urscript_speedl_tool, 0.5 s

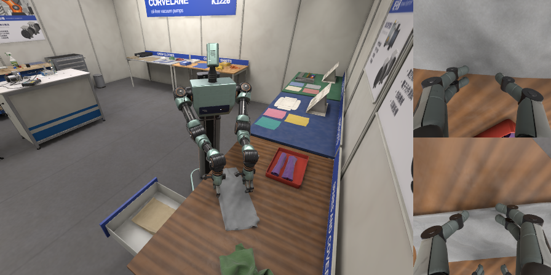R 49 867 745, 0 100 0, -7 0 100, 47, tips 0 -32 146, 12 31 146, -12 31 147. L 226 865 777, 0 100 0, -18 0 98, 47, tips 0 32 146, 12 -31 147, -12 -32 147. Base. Camera 1716, -1 55 84, 100 2 0

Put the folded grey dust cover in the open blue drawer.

speedl(in_tool([-0.016, 0.004, 0.021, 0.00, 0.00, -0.05]), a=5) # right
rq_move(160) # right
set_thumb([0.000, 0.000, 0.000]) # right
set_index([0.000, 0.000, 0.000]) # right
set_middle([0.000, 0.000, 0.000]) # right
speedl(in_tool([0.022, -0.006, 0.023, 0.00, 0.00, 0.05]), a=5) # left
rq_move(160) # left
set_thumb([0.000, 0.000, 0.000]) # left
set_index([0.000, 0.000, 0.000]) # left
set_middle([0.000, 0.000, 0.000]) # left
set_base([0.000, 0.000, 0.000])
